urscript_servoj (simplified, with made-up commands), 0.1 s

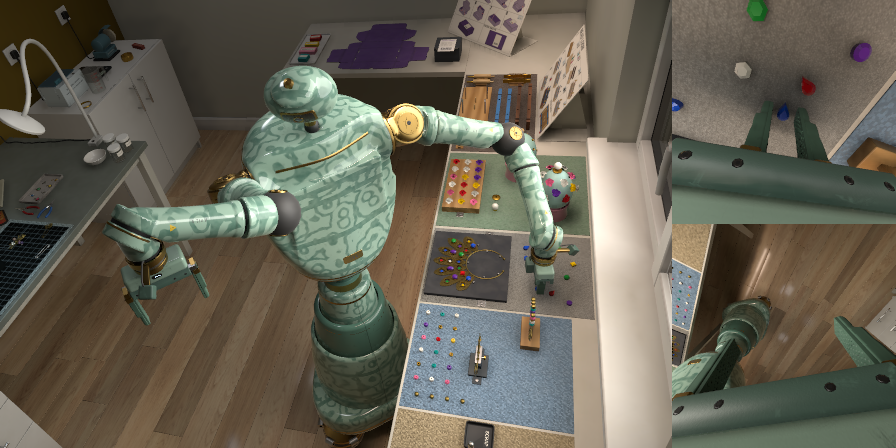R joints 118 -14 68 91 -1 154 27, 362 -448 585, 0 0 -100, 0 -100 0, 110. L joints 40 66 -75 80 90 -62 91, 363 478 19, 0 0 -100, 85 -53 0, 26. Torso joints 407. Base. Camera 1184 -343 1397, -70 21 -68, 43 89 -16
right: servoj([2.0562, -0.2404, 1.1904, 1.5881, -0.0193, 2.6827, 0.4772])
right: rq_move(0)
left: servoj([0.7000, 1.1604, -1.3036, 1.4050, 1.5788, -1.0780, 1.5946])
left: rq_move(195)
set_torso([0.407])
set_base([0.000, 0.000, 0.0000])

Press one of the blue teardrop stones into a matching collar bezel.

left: servoj([0.6980, 1.1571, -1.3041, 1.4021, 1.5754, -1.0750, 1.5952])
set_base([0.000, 0.000, 0.0001])
